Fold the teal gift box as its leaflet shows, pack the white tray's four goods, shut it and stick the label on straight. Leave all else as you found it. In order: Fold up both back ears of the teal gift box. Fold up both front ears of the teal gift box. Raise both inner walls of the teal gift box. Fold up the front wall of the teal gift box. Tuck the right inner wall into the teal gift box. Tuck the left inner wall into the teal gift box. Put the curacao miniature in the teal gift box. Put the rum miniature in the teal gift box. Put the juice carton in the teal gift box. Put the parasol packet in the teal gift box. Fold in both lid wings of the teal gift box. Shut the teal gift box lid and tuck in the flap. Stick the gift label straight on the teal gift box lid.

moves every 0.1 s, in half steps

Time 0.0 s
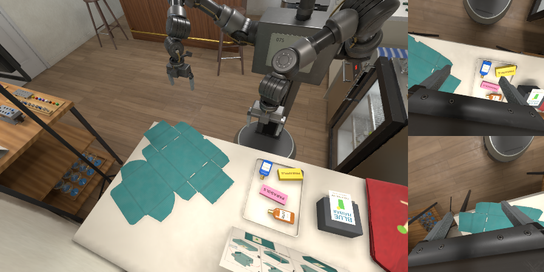C553 R458656450500600500590500457110e462562508 L547655373500600500590500457110e605557395

hold
R500494500 L500494500
R500480500e500482500 L500480500e500482500
R500462500e500464500 L500462500e500464500
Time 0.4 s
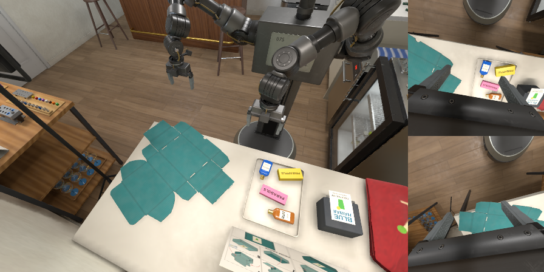C553 R457653450500600500590500457110e463561508 L547653372500600500590500457110e605556395

R502450501e500452500 L502450501e502452501
R502450501e502452501 L502450501e502452501
R502456501e500456500 L500456500e500456500
R500472500e497466498 L501472498e498466496
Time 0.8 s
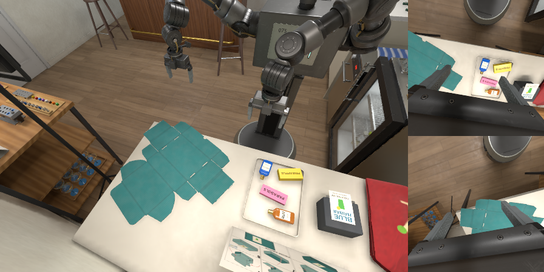C553 R458644451500600500590500457110e463551508 L547643373500600500590500457110e605546395

R500490500 L501490498
hold
hold
hold
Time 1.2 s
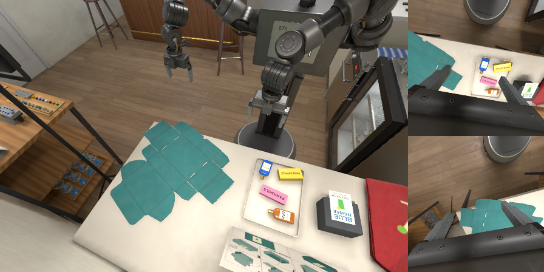C553 R458643450500600500590500457110e462549508 L547643372500600500590500457110e605544395

hold
hold
B499500495
L500500500 B496500486
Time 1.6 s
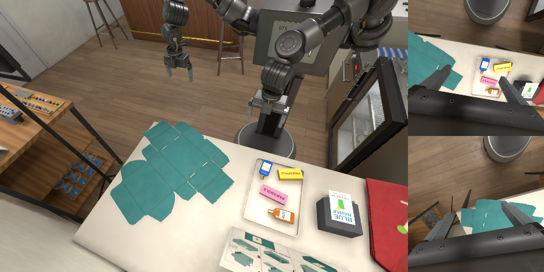C553 R458643451500600500590500457110e463549509 L547643373500600500590500457110e605544395

B492500473
L499498506 B489500462
R499498509 B486501450
L499498506 B483501441
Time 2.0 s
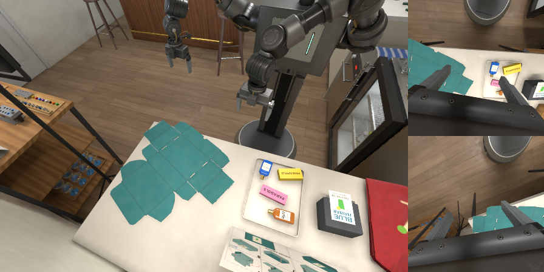C553 R456643475500600500584500446110e467549527 L535643386500600500584500446110e597544399

B480501434
L501498503 B479501429
R503498502 B478502423
B477502420
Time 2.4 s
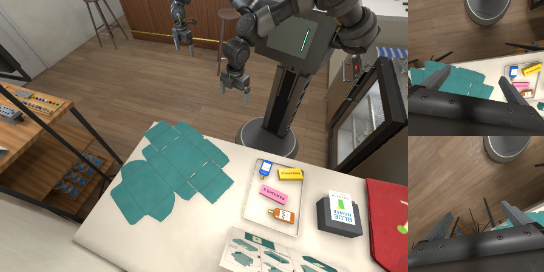C553 R461643516500600500570500429110e483549564 L518643412500600500570500429110e582544411

L501498503 B477502421
B477502423
B478502426
B479501430
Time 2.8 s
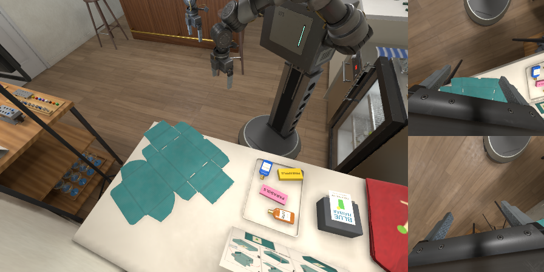C553 R474643552500600500554500416110e508549598 L509643439500600500554500416110e570544427

B482501438
B484501445
B487501454
R498500496 L499502495 B490501465
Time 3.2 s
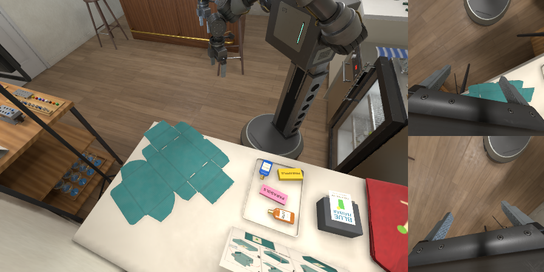C553 R491643581500600500539500408110e531549619 L505643463500600500539500408110e563544440

B493501477
R499500495 B497500490
R497500494 L501500494 B504500500
R497500494 B514500508
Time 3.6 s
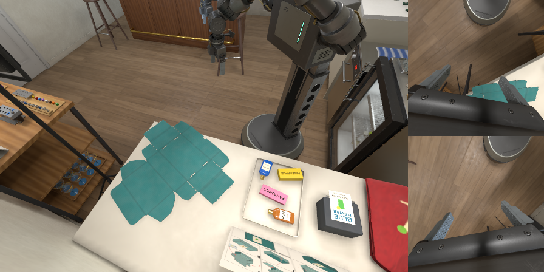C553 R493643584500600500536500407110e536549623 L505642466500600500537500407110e562544443

L496502495 B525501515
B536501521
B545501524
B553501529
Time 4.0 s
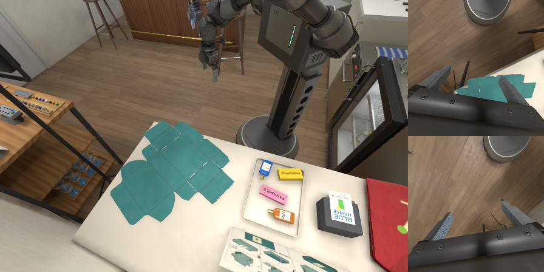C553 R473643568500600500543500410110e516549612 L493643451500600500543500410110e553544433

R498500496 B560502535
L499502495 B564502539
B568503540
L499502495 B568503540
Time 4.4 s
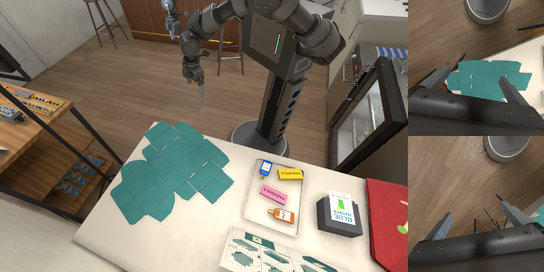C553 R441643537500600500553500415110e481549587 L475643423500600500553500415110e538544414

B567503539
B562502536
B557502533
B551502530
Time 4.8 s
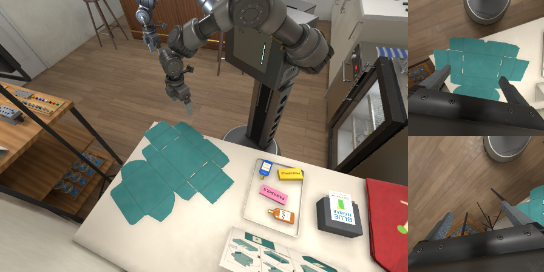C553 R416643506500600500562500421110e449549559 L462643397500600500562500421110e525544393

B541501525
R503498502 B531501518
L505496507 B520501512
R507496508 B509501505
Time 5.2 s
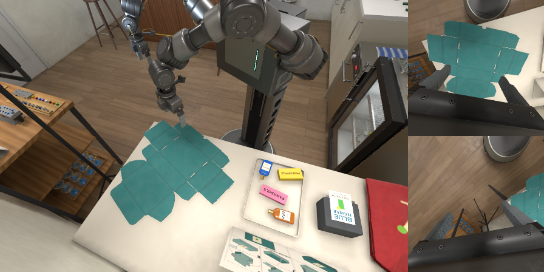C553 R405643491500600500565500424110e434549543 L456643384500600500566500424110e519544382

L505496507
hold
hold
hold
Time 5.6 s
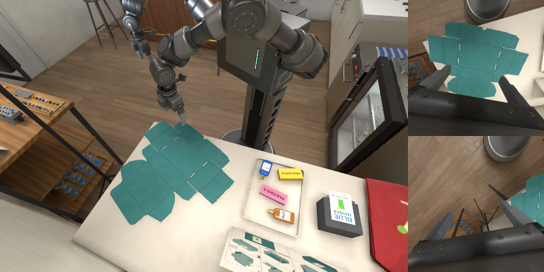C553 R406643493500600500565500424110e434549543 L457642385500600500565500424110e518544382

hold
hold
hold
hold
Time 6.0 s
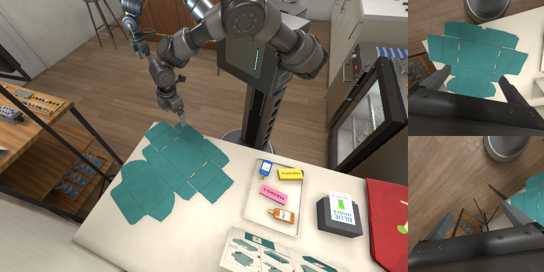C553 R406643492500600500566500425110e433549542 L457643385500600500566500425110e519544382

hold
hold
L503504488500484500460 B500500500
L506506478501468498460
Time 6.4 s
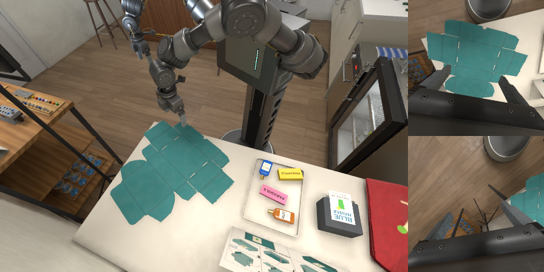C553 R406643492500600500566500425110e433549542 L457643384500600500568500427109e519544381

L506506473501460498460
L504506472501458498460
L504508472501458498460e502518464
L505510471503458499500e503522458
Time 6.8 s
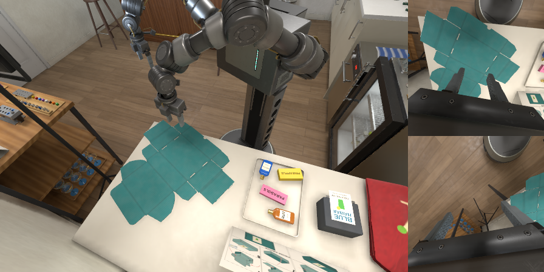C553 R406643492500600500566500425110e433549542 L458645378501600501588499453044e519547375

L506510473503460499500e503520463
L504510472501460498500
L506510473501460498500
L506512473501460498500e503526463
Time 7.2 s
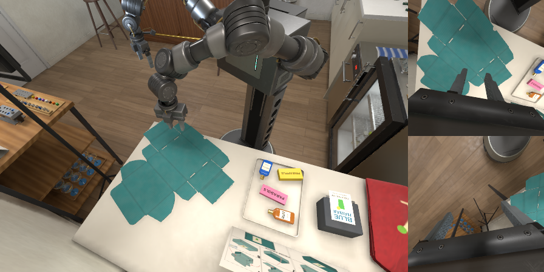C553 R406643492500600500566500425110e433549543 L459647372502600503598499480040e519551369

L506512473501460498500e503528463
L504512472501460498500
L504512472501460498500
L506514473501458498500
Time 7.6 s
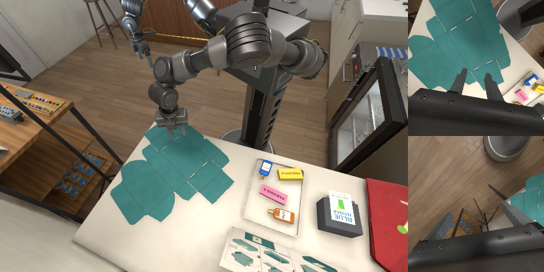C553 R406643492500600500566500425110e433549543 L460649367502600505600498508040e520556362

L506514473501460498500
L504514472501460498500
L504516472501460498500
L504516472500460500500
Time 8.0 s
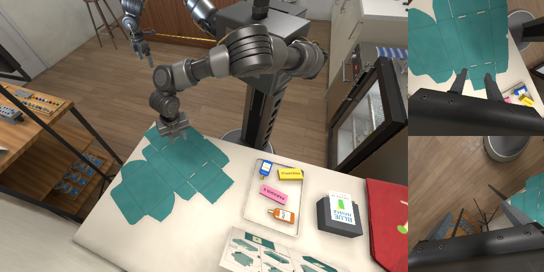C553 R406643492500600500566500425110e433549543 L461652361502600506593496536040e521560357

L504516472500458500500
L504516472501458498500
L506516473501460498500
L506516473501460498500
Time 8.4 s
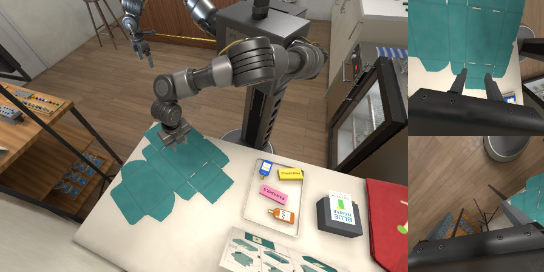C553 R406643492500600500566500425110e433549543 L462656356501600507579495561040e522564353

L504516472501460498500
L504518472503460499500
L504518472501460498500
L505518471501458498500
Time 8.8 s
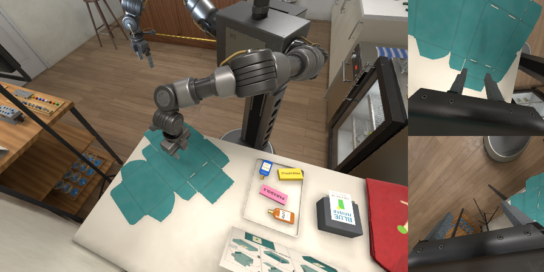C553 R406643492500600500566500425110e433549543 L463659350500600508558494581040e523569348

L503518474501460498500
L504518472500460500500
L504520472500460500500
L506520473501458498500
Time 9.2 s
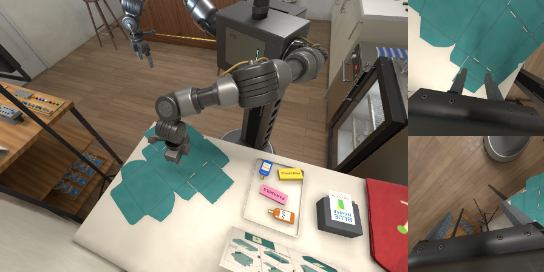C553 R406643492500600500566500425110e433549543 L463663344498600508532493594040e525573344

L504520472501458498500
L504518472501460498500
L504520472503460499500
L504520472503460499500
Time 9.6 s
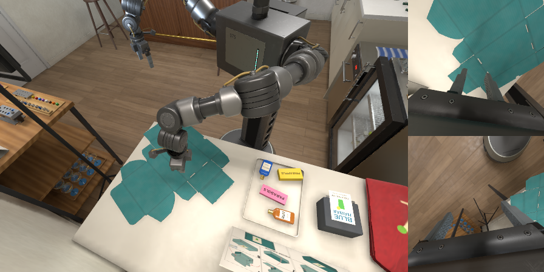C553 R406643492500600500566500425110e433549543 L464667339497600509504491600040e526578341

L505520471501460498500
L504520472501460498500
L504520472501460498500
L504522472500458500500
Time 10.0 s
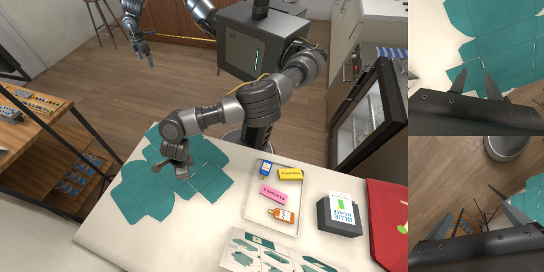C553 R406643492500600500566500425110e433549543 L465671334496600509479490597040e527583338

L504522472500458500500
L504522472501460498500
L504520472501460498500
L504522472501460498500
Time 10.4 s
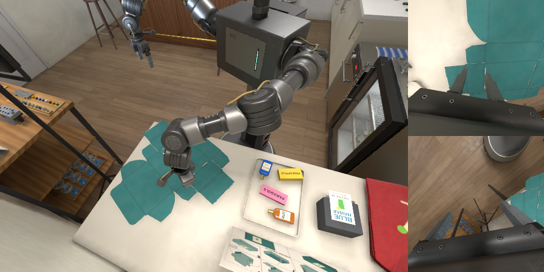C553 R406643492500600500566500425110e433549543 L466676328494600508448490585040e528588336

L504522472501460498500
L506520473501462498500
L505514484500474500500
L501506494500490500500
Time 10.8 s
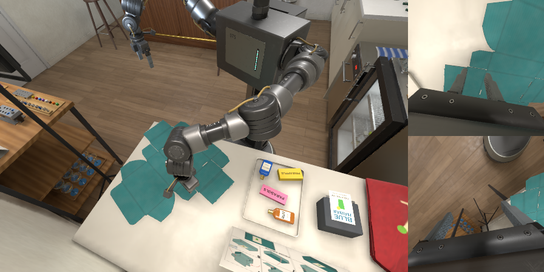C553 R406643492500600500566500425110e433549543 L467680323493600507431490572040e529593335

hold
hold
hold
hold
hold
